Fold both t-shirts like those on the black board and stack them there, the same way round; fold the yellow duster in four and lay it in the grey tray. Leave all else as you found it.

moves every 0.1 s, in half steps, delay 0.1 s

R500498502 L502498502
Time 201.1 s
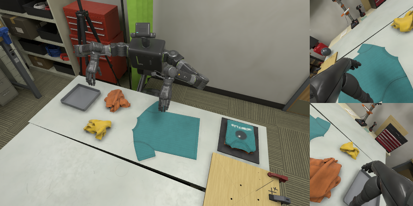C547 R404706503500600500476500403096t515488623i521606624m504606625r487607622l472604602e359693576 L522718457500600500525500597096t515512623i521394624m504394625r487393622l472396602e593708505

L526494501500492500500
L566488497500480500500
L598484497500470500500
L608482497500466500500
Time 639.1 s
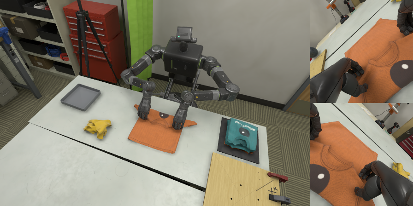C547 R496748455502600507472507404029t515525624i521569625m504569625r488569622l473571609e456723535 L548748436502600506543493590028t515474625i521432625m504431625r488431621l472429609e636700470

R504498510t500503500i500496500m500495500r500495500l500495500 L504496508t500495500i500505500m500505500r500504500l500505500
R504498508t500503500i500496500m500495500r500495500l500495500 L502496508t500496500i500505500m500505500r500504500l500505500
R502496508t500503500i500496500m500495500r500495500l500495500 L502498508t500496500i500505500m500505500r500504500l500505500
R502498508t499504500i500496500m500495500r500495500l500495500 L502498510t500495500i500505500m500505500r500504500l500505500
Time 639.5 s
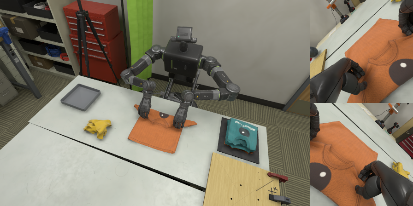C547 R497748456502600506472507404020t516529624i521564625m504562625r488563622l472565609e456723535 L548748438502600506543494590016t515469625i521437625m504437625r488436621l472436609e637700470

R502498508t499504500i500496500m500495500r500495500l500495500 L504498510t500495500i500505500m500505500r500504500l500505500
R504498508t500504500i500495500m500495500r500495500l500495500 L504498508t500495500i500506500m500505500r500505500l500505500
R504498510t500504500i500495500m500495500r500495500l500495500 L504498508t500495500i500506500m500505500r500505500l500505500
Rt500504500i500495500m500495500r500495500l500495500 L504498508t500495500i500506500m500505500r500505500l501505500
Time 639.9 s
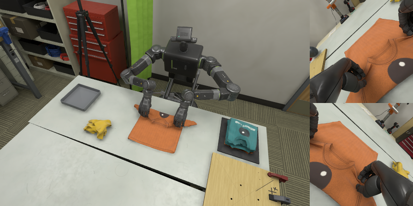C547 R497748457502600506472507404010t515533624i521559625m504556625r488556622l472558609e455723536 L549748439502600506543494590004t515463625i521444626m504443625r488441621l472442609e637700471

R502498506t500504500i500495500m500495500r500494500l500495500 Lt500495500i500506500m500505500r500505500l501505500
Rt500504500i500495500m500495500r500494500l500495500 Lt500494500i500507499m500505500r500505500l500505500
Rt500504500i500494500m500495500r500495500l500495500 Lt500493499i500507498m500505500r500505500l500505500
R500498502t500505500i500494499m500495499 Li499504499m500503500r500505500
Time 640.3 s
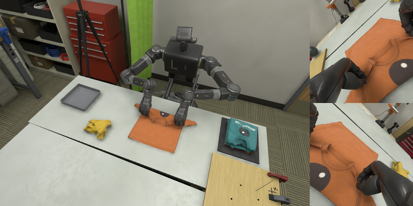C547 R497748458502600507471507404000t515538624i521554626m504550626r488549622l472552609e455724536 L549748440502600506543494590000t515460626i522449626m504449626r488447622l472448609e638700471

Rt500505500i500494498 Lt501485494i499509496m500504497r500505500
Rt500505500m500498500 Lt503473489i498515494m501507496
Rt500506500i500497499 Lt505465483i497520491m501509495
Rt500507499 Li496516492
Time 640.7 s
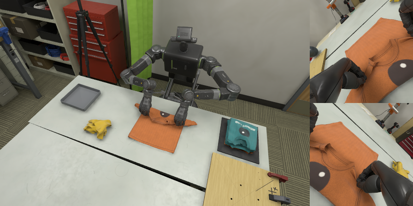C547 R497748458502600507472507404000t515540625i521550625m504547626r488547622l472549609e455724536 L549748440502600506543493590000t515454624i524453625m504449626r488453622l472451609e638700471

Rt501509497m500498499 Lt505475486
Rt502521492i498489496m501494497
Rt504532485i498482492m501491495
R502492504498500500500t504533484i498480491m501491494 L500494504t505476487
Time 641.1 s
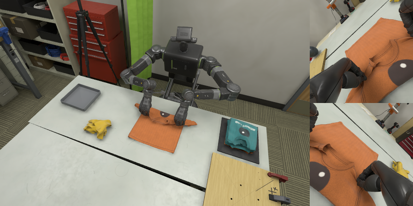C547 R497748458502600507472507404000t514544625i521551626m504547626r488547622l472549609e455724536 L549748440502600506543493590000t513449622i522454624m504450625r488453622l472451609e638700471

R504484510496498502500 L502484510496502502500
R503478514494498502500 L505476514494502502500
R505474516492498502500 L507474516492502504500
R505474516492498502500 L505474516492502504500
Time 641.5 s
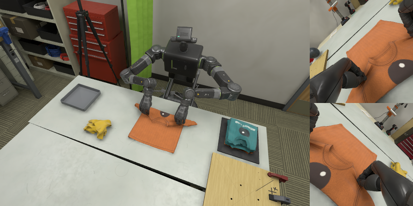C547 R498745459501600504472504404000t513547624i521552626m502546625r488547622l472549609e454723537 L550745441502600503544496590000t513449622i522454624m504450625r488453622l472451609e639699471

R505474516492496504500e490488504 L505474516492504504500
R505474516494496504500e490486504 L505474514494504502500
R505474514494498502500 L505476514494502502500
R505478512494498502500t502496500i500499499m502504500r500504500l500503500 L503478514494502502500t502508502i499495501m500499500r500496500l500496500
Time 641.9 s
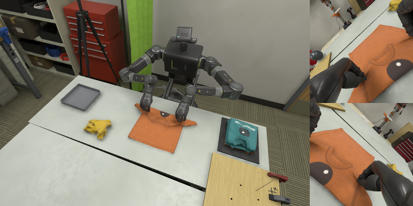C547 R499741462499600499474498403000t513547624i521552626m502546625r488547622l472549609e452721538 L551741444499600499546502589000t513449622i522454624m504450625r488453622l472451609e642698472

hold
Rt502497500i500498499 Lt503498499i498501499m500502499l500497500
Rt501510496i500492497m500499499r500501500 Lt504486494i498508497m501506497
Rt501506498i500494499m500499500 Lt503492496i500504498m500504498
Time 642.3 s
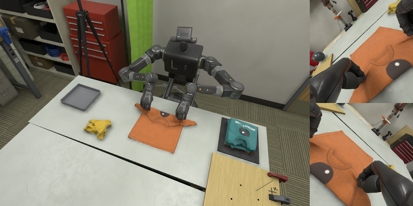C547 R499739463498600496475496403000t515543624i521553626m504550625r488551622l472552609e452721538 L551739445499600496546504588000t513450622i521452624m503449625r488449622l472447609e643697472

Rt500503499i500496499m500499500 Lt502503500i501499501m500501500
Ri499497499m500499500 Lt501505500i502497501m500500501
Rt500501499m500500499
Rt500502499m500501500 Lt500505501i501497501m500499501
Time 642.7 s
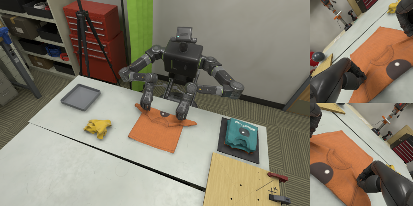C547 R499739463498600497475496403000t514544624i522552626m504549625r488551622l472552609e452721538 L551739445499600496546504588000t513452621i522453625m503450626r488449622l472447609e643697472

Ri500497499m500501500 Lt500503500i502496501
Rl500501500 Lt499503500i502495502m499498501
R500500500502502500500t500496500i500504500m500506501r499506501l499507501 L498498498502498500500t499510502i503490503m499492502r499494501l499494501
R500500498502502498500t500483501i501515501m500516501r499517501l499513501 L496500496t498523502i503478504m498481502r500487501l498486501
R500500496502502498500t500476501i500524501m500524501r500522501l500521500 L494502494502498498500t499530502i504469504m498477502r500477500l500478500
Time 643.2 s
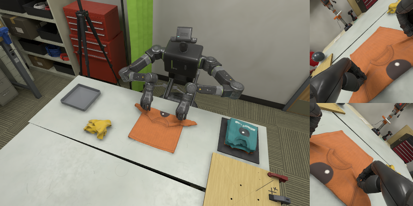C547 R499739463498600497475497403000t514543624i522552626m504551625r487552622l472554609e452721538 L551739445499600497546503589000t513453621i523452625m503449626r487448622l472446609e643697472

R500500496502502498500t500478500i500519500m500519500r501515499 L492502494502498498500t500524500i500478500m500481499l500484500e488494495
R500502498i499512499m500511500r501508499 L492500494502498498500t501513500i500486499m501488499l501491499
R500502498502502500500i499504499r500505499l501506499 L494500492502498500500t501505500i498495497r500495500l501494499
R500500496502502500500m500502499 L494502494502498500500t502501501i497498498m501498499r500497500
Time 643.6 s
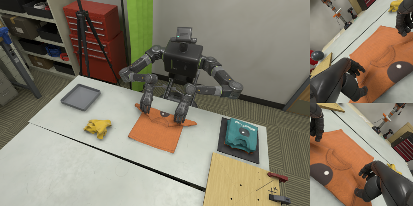C547 R499740462500600499473499404042t514518624i522575626m504575626r488573622l472575610e452721537 L550740443500600498545502589044t512483623i525425628m502424627r487426622l471425610e640696471

R500500496502502498500t501500500 L494502494504498500500t502499501
R500502496502502498500 L494502494504498498500m501501499
R500502498502502498500 L494502494502498498500
R500502498504502500500 L492500494502498498500i499500499
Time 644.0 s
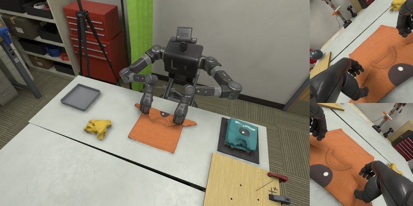C547 R499740461500600500472500404045t515517624i521577626m504577625r487576622l472578609e453721537 L548740442500600501544499590046t514484624i522423626m503423626r487423622l472421609e639697471

R500500498504502500500 L492500494
R500500496502504500500 L494500492502498500500t501499501i499501499m501501500
R500502496502502498500 L494502494502498500500
R500506498 L496506498
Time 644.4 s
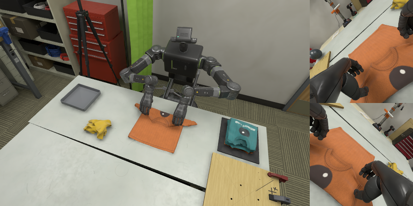C547 R499741460501600503470503405045t515517624i521577626m504577625r487576622l472578609e454721535 L547741440501600502543497590045t514483624i521423625m503423625r487423622l472421609e636697470

R500510502500500500500 L498510500
R500512502 L500514502
R500512502 L500512502
R500514502 L500512502
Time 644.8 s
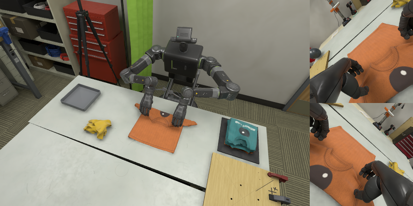C547 R499743460501600503470503405045t515517624i521577626m504577625r487576622l472578609e454722536 L546743439501600503542497591044t515483625i521424625m504424625r487423622l472421609e636698470

R500514502 L502512502
R500514502 L502514502
R500512502 L502514502
R500512502 L500512502
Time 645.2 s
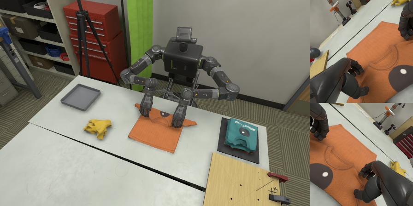C547 R499746460501600503470503405045t515517624i521577626m504577625r487576622l472578609e454723536 L547746439501600503542497591044t515483625i521424625m504424625r487423622l472421609e636700470

R502512502 L500510502
L500506502
hold
hold
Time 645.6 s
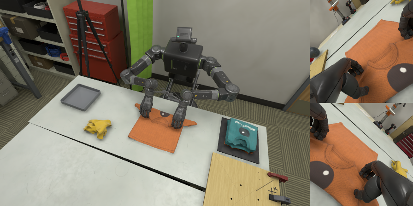C547 R499749460501600503470503405045t515517624i521577626m504577625r487576622l472578609e454725537 L547749439501600503542497591044t515483625i521424625m504424625r487423622l472421609e636701470

R500498502
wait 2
R502498504t500505500i500494499m500496500r500495500l500494500 L500498504t500495500i500504500m500505500r500506500l500506500
R502496506 L502498506
R502496508i500494500m500496501r500495500l500494500 L502498508t500495500i500504500m500505500r500506500l500505500
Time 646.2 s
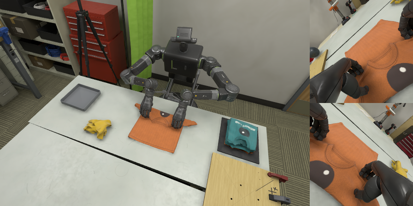C547 R499749460501600503470503405040t515519624i521574625m504575625r487574622l472575609e454725537 L547749440501600503542497591039t515481625i521426625m504427625r487426622l472424609e636701470

R502498508t500504500i500496500m500496500r500494500l500494500 L504498508t500495500i500504500m500505500r500506500l500505500
R504498508i500496500m500495500l500495500 L504498508t500495500i500504500m500505500r500506500l500505500
R502498508t500503500i500495500m500495500r500494500l500495500 L504498508t500495500i500504500m500505500r500506500l500505500
R502498508t500503500i500496500m500495500r500494500l500495500 L502498508t500494500i500504500m500505500r500506500l500505500
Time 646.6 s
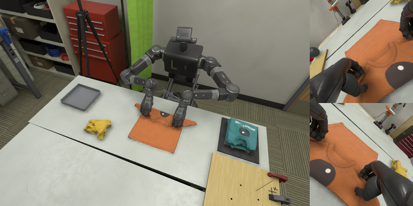C547 R500749461501600503470503405030t515524624i521568625m504569625r487567622l472568609e454725537 L547749441501600503542497591028t515475625i521431625m504433625r487434622l472431609e637701470

R502498508t500503500i500496500m500495500r500494500l500495500 L502498508t500494500i500504500m500505500r500506500l500505500
R504498508t500504500i500495500m500495500r500494500l500495500 L504498506t500494500i500504500m500505500r500506500l500505500
R504498508t500504500m500495500r500494500l500495500 L504498506t500494500i500504500m500505500r500506500l500505500
R502498508t500504500i500495500m500495500r500494500l500495500 L504498508t500494499i500504500m500505500r500506500l500505500
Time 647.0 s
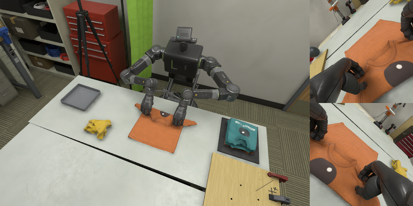C547 R500749463501600503470503405020t515527624i521562625m504563625r487560622l472562609e454725538 L548749442501600503542497591017t515469625i521435625m504439625r487441622l472437609e637701470

R502498508t500504500i500495500m500495500r500494500l501495500 L502498508t500494499i500504500m500505500r500506499l500505500
R502498508t500504500i500495500m500495500r500494500l501495500 L502498508t500494500i500505500m500506500r500506499l501505500
R504498508t500504500i500494500m500495500r500494500l500495500 L502498508i500505500m500506500r500506500l501505500
R504498508t499504500i500494500m500495500r500494499l500496500 L504498508t500495500i500505500m500506500r500505500l500505500
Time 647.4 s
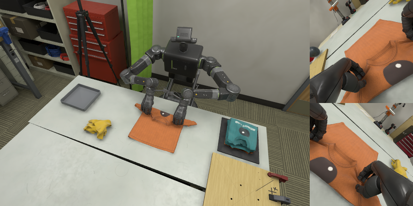C547 R501749464501600503470503405010t516532624i521557626m504557626r487552622l473556609e454726538 L548749443501600503542497591005t515463625i521440626m504445626r487448621l472443609e638701470

R504498508t499505500i500494500m500494500l500495500 L504498508t500493499i500506499m500506499l500505500
Rt500505500i500493499m500494500l500495500 Lt500492499i500507499m500507499l500505500e498494500
Rt500506500i500493498m500494499 Lt500495500
Rt500507499m500495499 Lt500497499i500506500m500503499
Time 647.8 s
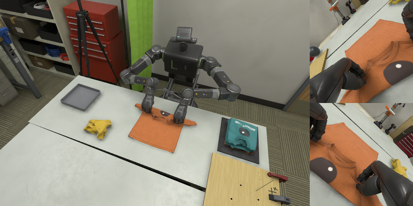C547 R501749465501600503470503405002t515534625i522552626m504551626r487547621l472550609e453726539 L548749444501600503542497591001t515462626i522444626m504448627r487452621l472449609e638701471

Rt500509498i499494498 Li499507499m500502498l500501500
Rt502521492i498488495m501494497 Li499508498
Rt503532486i497481492m501491495 Lt501487496m500506497r500501500
Rt504535484i497480491m501490494 Lt502475491i499511495m501509496
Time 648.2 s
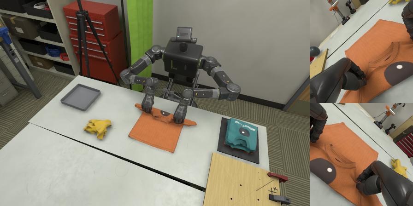C547 R501749465501600503470503405000t515536625i522551626m504550626r487547621l472549609e453726539 L548749444501600503542497591001t514464626i521447626m504449626r487452621l472451609e638700471

R500498502 Lt504464484i498517492m501511494
Ri497480491m503490495 Lt505462482i498519491m502511494
Li496518492
hold
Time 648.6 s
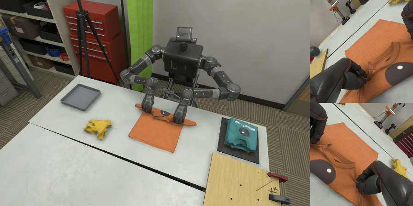C547 R501749465501600503470503405000t516536625i522550626m506549626r487547621l472549609e453726539 L548749444501600503542497591000t515460625i525448626m505450626r487453621l472451609e638700471

R500496504 L502496504t503466483
R502488508498498502500 L504486508496502500500
R503480512494496502500 L503478512494504502500
R505474514492494502500 L503472514492504502500
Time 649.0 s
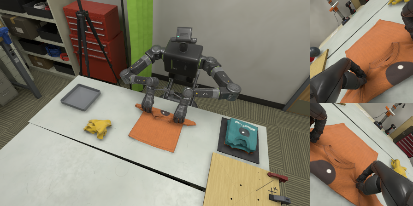C547 R501748465500600502471502404000t516536625i522550626m508549626r487547621l472549609e453726539 L549748445501600502543498590000t517460625i523446626m508449627r487453621l472451609e639700471

R505474516494494502500e492486506 L505472514494504502500
R505474516494494502500 L505470514494504502500
R503478512494496502500 L505476512496504502500
R504486508 L502486508496504502500
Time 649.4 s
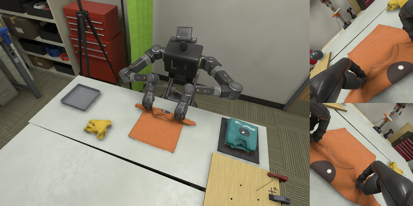C547 R502743468499600498474497403000t516536625i522550626m508549626r487547621l472548609e451723540 L550742447499600497545502589000t517459625i523446626m508449627r487453621l472451609e641698471

hold
hold
hold
hold
R503494512496498502500 L505492514496500502500
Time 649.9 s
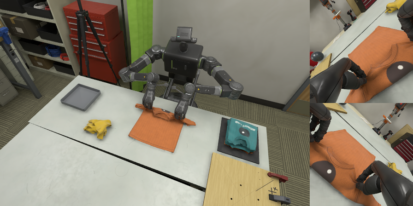C547 R502742468499600497475496403000t516536625i522550626m508549626r487547621l472548609e451723540 L550742448499600496547504588000t517459625i523446626m508449627r487453621l472451609e642698472

R507490522490498504500 L509488524492500504500
R511488531488496505500 L511486531488502505500
R511488531488496505500 L511488531486502505500
R509488528488496505500 L511490531488502503500
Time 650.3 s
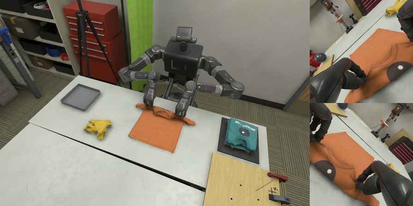C547 R504741472496599490477490403000t516536625i522550626m508549626r487547621l472548609e450724542 L551740452496599490547510588000t517459625i523446626m508449627r487453621l472451609e644698472

R509490526488498505500 L511490531488502503500
R511496529488498505500 L511496531488502503500
R511502529488496505500 L510502533486502503500e510504504
R509506530488496505500 L512508533486502503500e510506504
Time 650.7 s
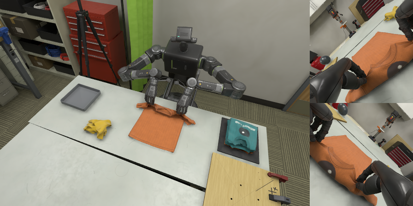C547 R506739477493598482479481404000t516536625i522550626m508549626r487547621l472548609e449724544 L553739457493598482548519586000t517459625i523446626m508449627r487453621l472451609e647698474

R509506528486496507500 L513506531486504503500e512508505
R511508531486498507500 L512510533486504505500e510514504
R511508529486498505500 L509508530486504505500
R509510524490498504500 L509512528488502503500
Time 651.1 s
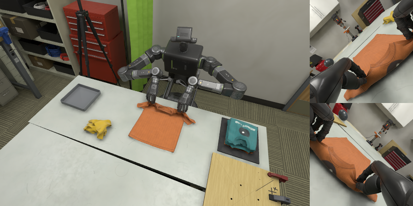C547 R507741482489596473482471406000t516536625i521550626m508549626r487547621l472548609e447727547 L555741463490596472549529582000t517459625i523446626m508449627r487453621l472451609e649700474

R507516522492498504500 L509518524490500502500
R507520520492500504500 L509522524492500502500
R507518518492500504500e497512514 L507520522494500504500
R505510512e498504508 L505512514496500502500
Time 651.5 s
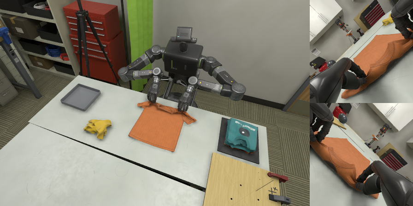C547 R509744486487593466484465408000t516536625i521550626m508549626r487547621l472548609e447730550 L557744467488593466549536580000t517459625i523446626m508449627r487453621l472451609e649704475

hold
L500500502
hold
L500498502
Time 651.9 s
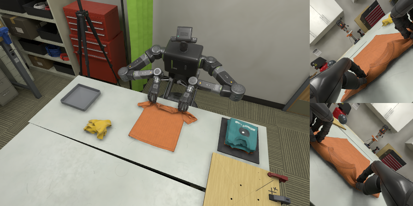C547 R509745487487593465484463408000t516536625i521550626m508549626r487547621l472548609e447730551 L557745468487593465549537579000t517459625i523446626m508449627r487453621l472451609e649705475

R500498502
hold
R502500506502500498500 L502498506502500500500
R503500512506500498500 L504500510506500498500
R505500514508500496500 L505502514508500496500
R505500514508500496500 L505502514510500496500
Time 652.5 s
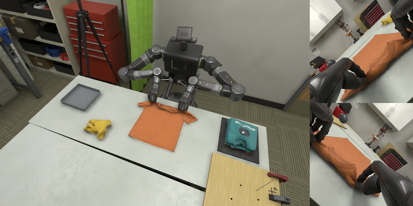C547 R510746488487594468484466407000t516536625i521550626m508549626r487547621l472548609e447731551 L558746469488594467549534580000t517459625i523446626m508449627r487453621l472451609e649705475

R504500510506500498500 L504500510
L502498506
hold
R500498502
hold
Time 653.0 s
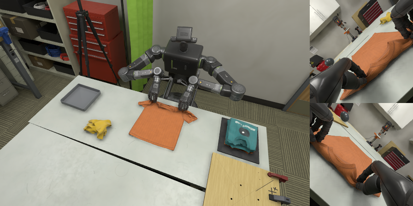C547 R510746490489595471483469406000t516536625i521550626m508549626r487547621l472548609e447730550 L558746471489595471549531581000t517459625i523446626m508449627r487453621l472451609e649705475

R500498502502500498500t503533485i497481492m497490495r500501501l500501500 L500498502502500498500t501468484i497518492m497511494r500499500l500499500
R500498500506498498500t501518492i499498499m496502498r499510502l497509502 L500498500506500498500t500484493i498505497m496500498r499489502l498491502
R498496498508498496500t499493499i500516501m497519500r499520502l498524502 L498496498508502496500t498511499i499486499m497482499r499478502l498479502
R498496498510498496500t499479500i500528500m498526500r499526500l500527501 L500496496510502496500t499521500i499479500m499475501r498468501l500472500
R498494498512498497500t499472501i499526498m499522500r501518499l502521499 L498494496510502494500t499529500i499481499m500479499r500478499
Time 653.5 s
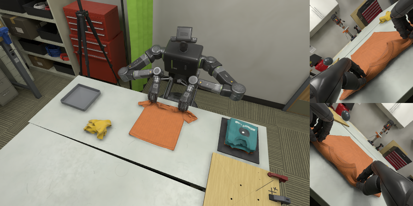C547 R510746489490596474484472405001t516539624i522555627m505555626r486557623l469558611e447730550 L558746471490596474550527582000t516459624i521443626m504445626r486443623l470442611e650704475

R500496498512498497500t500482500i499516498m500513499 L500496498512502495500t499521500i500485499m500487499r502490498l502490499
R500496498512498497500t500494499i499505499m500507499r501507499l502506498 L498496498512502495500t499509499i500493499m500493498r502497499l501494499
R500496498512498495500 L500496498510502496500m500496500
R498494498510498496500 L498494498510502496500
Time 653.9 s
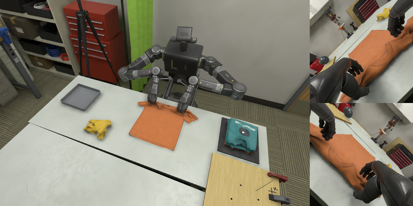C547 R510746489493598482484481403050t515514624i521580625m504578625r487576622l472580610e447729549 L558746470493598482552519583049t515486624i521421625m504422625r487422622l472421610e650702475

R498494498510498496500l500501500 L498496498510502496500
R498496498512498497500 L498496498512502495500e498486498
R498498494516498495500 L498496496516502495500
R496500492520498493500 L496498494520502493500
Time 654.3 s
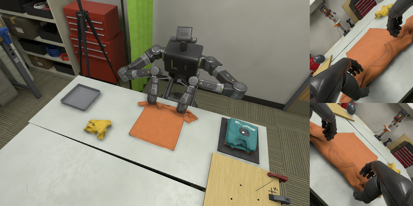C547 R510745489496599490485489402051t515514624i521580625m504580625r487580621l473582609e447727548 L558746470496599489554511584050t515486624i521420625m504420625r487420622l472418609e650700475

R496500492520498491500e500488494 L496498490522502493500
R496500492520498491500 L496500492520502493500
R496500492520498491500 L496500492520502493500
R496502492522496493500 L496502492520502493500
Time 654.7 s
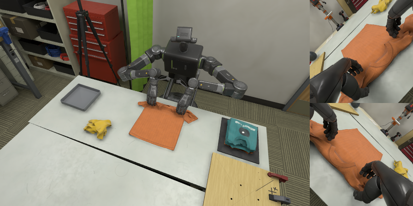C547 R509746487501600503486503401051t515514624i521580625m504580625r487580621l473582609e448726546 L557746469501600503555497583050t515486624i521420625m504420625r487420622l472418609e649698475

R496500492522498493500 L496500492522504493500
R498500494518498493500 L496500494520504493500
R498498496 L498498496
R498498500504500498500
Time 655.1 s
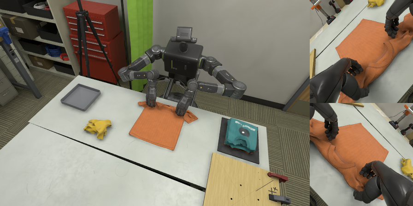C547 R509746486506598518489518402051t515514624i521580625m504580625r487580621l473582609e449725544 L557746467506598518556482581050t515486624i521420625m504420625r487420622l472418609e647698474

R500498502
R502498502500500500500
hold
hold
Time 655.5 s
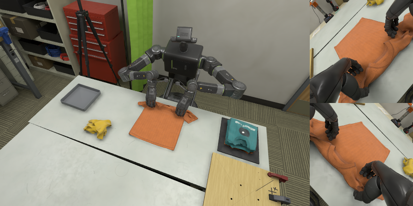C547 R509746486507598520489520403051t515514624i521580625m504580625r487580621l473582609e449725544 L557746467507598519556480580050t515486624i521420625m504420625r487420622l472418609e647698474

R504498500500496500500 L496500504500502500500
R510500500500492498500 L492500508502506500500
R514500499500490498500 L488500509502510502500
R514500499500490498500 L488500509502510502500
R514500499500490498500 L488500509502510502500
